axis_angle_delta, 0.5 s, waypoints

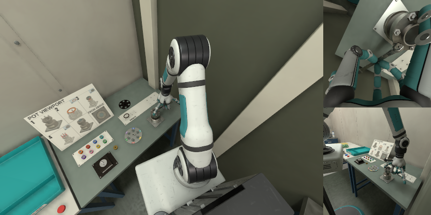R 541 -103 114, 5 0 -100, 99 10 5, 9, tips 0 -12 132, 110 -36 130, 8 10 132, -6 11 132, -110 -36 130. Camera 10 157 885, 55 -24 -80, -40 -92 0

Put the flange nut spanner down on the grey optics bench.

position: 0.0 0.5 0.0; rotation: 0.10 -1.00 -0.02 0.7; gripper: 0.0; thumb: 0.0 0.3 -0.2; index: 0.2 -0.1 -0.2; middle: -0.2 -0.2 -0.2; ring: 0.0 -0.3 -0.2; little: -0.2 0.0 -0.2
